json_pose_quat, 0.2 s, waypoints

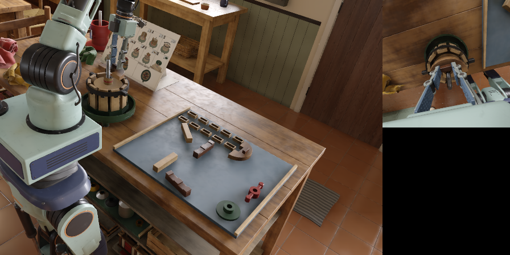R 474 276 229, -17 0 -99, 1 -100 0, 33. Base. Camera -375 -702 830, 69 45 -56, 63 -77 15
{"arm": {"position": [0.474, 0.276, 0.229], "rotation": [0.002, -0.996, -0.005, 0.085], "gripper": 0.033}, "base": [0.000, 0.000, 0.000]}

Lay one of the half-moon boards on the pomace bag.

{"arm": {"position": [0.476, 0.277, 0.220], "rotation": [0.002, -0.996, -0.001, 0.085], "gripper": 0.000}}
